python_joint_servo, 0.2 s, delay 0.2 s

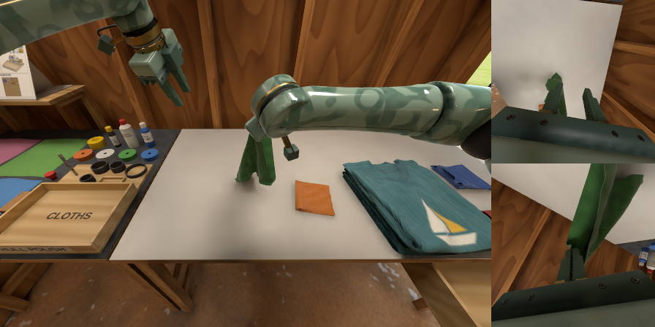R joints 113 23 -93 108 74 -102 79, 613 -53 1096, 85 0 -53, -35 75 -56, 2. L joints 126 31 -93 77 129 -99 -28, 628 162 1163, 39 -16 -91, 88 -23 42, 39. Torso joints 268. Base. Head 0 40. Camera 180 0 1312, 76 0 -65, 0 -100 0
right.servo_j([1.964, 0.403, -1.617, 1.878, 1.300, -1.772, 1.371])
right.gripper.move(0.002)
left.servo_j([2.204, 0.549, -1.620, 1.342, 2.257, -1.731, -0.493])
left.gripper.move(0.039)
torso.move(0.268)
base.move(0.000, 0.000, 0.000)
head.move(-0.001, 0.701)

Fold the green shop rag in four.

right.servo_j([2.054, 0.394, -1.569, 1.756, 1.587, -1.818, 1.160])
right.gripper.move(0.003)
left.servo_j([2.172, 0.682, -1.613, 1.597, 2.133, -1.511, -0.223])
